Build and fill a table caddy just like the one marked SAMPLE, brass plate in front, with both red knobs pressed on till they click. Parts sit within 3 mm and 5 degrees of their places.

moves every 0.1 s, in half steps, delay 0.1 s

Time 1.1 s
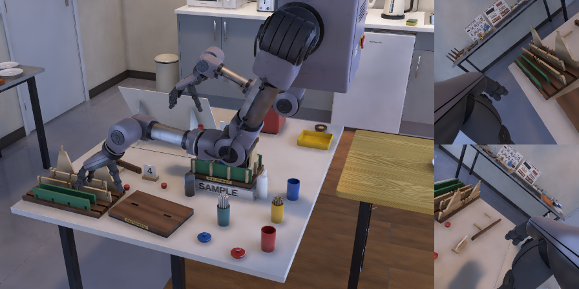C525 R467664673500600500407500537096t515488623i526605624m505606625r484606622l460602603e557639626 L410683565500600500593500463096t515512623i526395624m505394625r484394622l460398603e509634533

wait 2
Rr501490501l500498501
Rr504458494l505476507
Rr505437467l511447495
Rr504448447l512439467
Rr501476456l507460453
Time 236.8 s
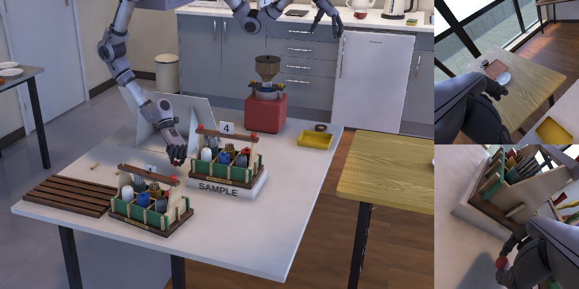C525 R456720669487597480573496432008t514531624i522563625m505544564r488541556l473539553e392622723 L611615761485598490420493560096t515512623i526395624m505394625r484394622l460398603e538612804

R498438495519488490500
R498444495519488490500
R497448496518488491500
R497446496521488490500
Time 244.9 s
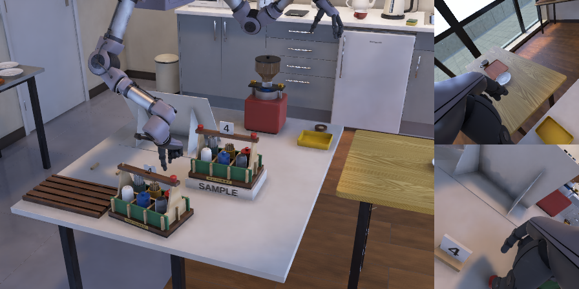C525 R450715654500600501537499593025t515519625i523574626m505543574r489540566l473537560e395622674 L611615761485598490420493560096t515512623i526395624m505394625r484394622l460398603e538612804

hold
R502500501 B500500499
R505500503 B500499497
R512500506500498500500 B499497494
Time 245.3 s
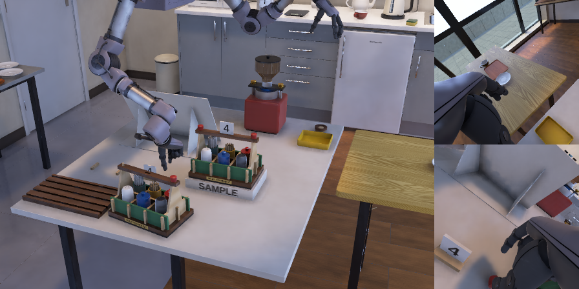C525 R450714654500600501537499593025t515519625i523574626m505543574r489540566l473537560e395622674 L611615761485598490420493560096t515512623i526395624m505394625r484394622l460398603e538612804

R519500507500496500500 B499495492
R524500510500494500500 B499493489
R529500513500494500500 B499492486
R533500515500494500500 B498492484
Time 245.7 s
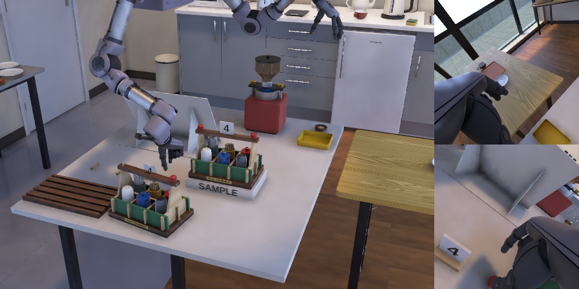C525 R451715654500600501536499593025t515519625i523574626m505543574r489540566l473537560e395624675 L610615754484598491422493562096t515512623i526395624m505394625r484394622l460398603e538612800

R536500517500494500500 B498491482
R541500521500492500500 B498489480
R544500520499492502500 B498488479
R544500518499492502500 B498488478
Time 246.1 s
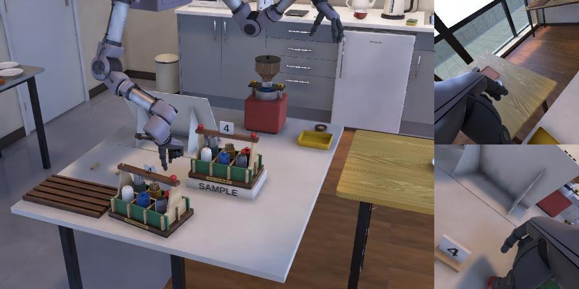C525 R451714654500600501537499593025t515519625i523574626m505543574r489540566l473537560e395627679 L607615742484598492426493567096t515512623i526395624m505394625r484394622l460398603e537612792

R547500522500490500500 B498488477
R549500523500490500500 B498488477
R549500523500490500500 B497488477
R546500524500492500500 B497488477
